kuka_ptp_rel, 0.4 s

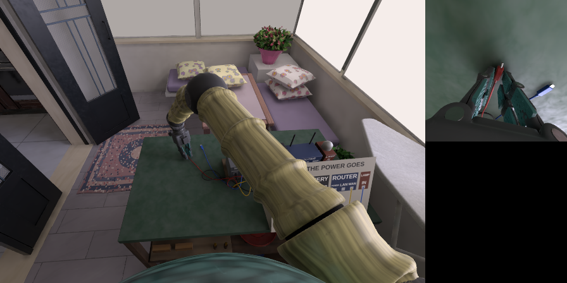R joints 97 -14 4 53 -8 -58 -9, 869 -24 26, -22 -13 -97, 48 -88 1, 19. Torso joints 761. Base. Head -12 45. Camera 130 -17 851, 69 -15 -71, -21 -98 0

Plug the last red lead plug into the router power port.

PTP_REL {A1 4.76, A2 1.86, A3 1.81, A4 11.95, A5 0.44, A6 18.86, A7 -0.69}
